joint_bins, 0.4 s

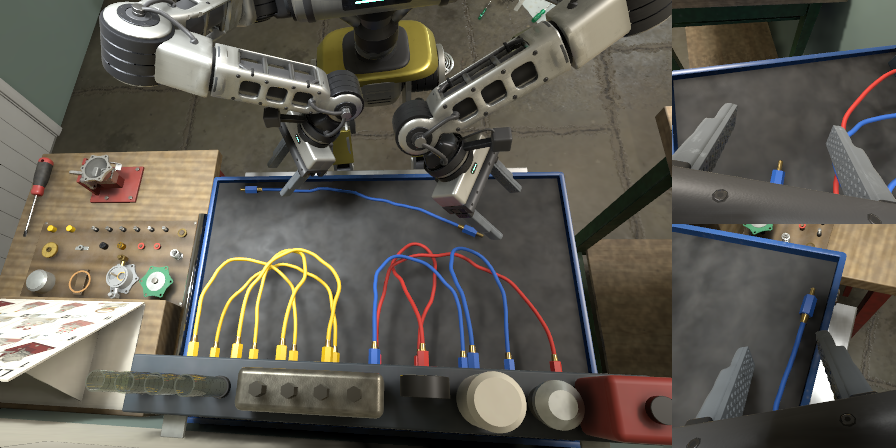R joints 121 23 -120 127 94 -102 -19, 348 -202 64, 21 -64 -74, -93 -37 6, 55. L joints 119 16 -119 104 83 -102 -41, 469 169 105, 36 65 -67, 87 -49 0, 79. Torso joints 427. Base. Camera 735 -30 748, -38 -10 -92, 4 99 -12

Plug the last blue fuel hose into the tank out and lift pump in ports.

139 142 104 115 156 116 167 186 120 105 124 114 145 124 155 185 127 128 128 128
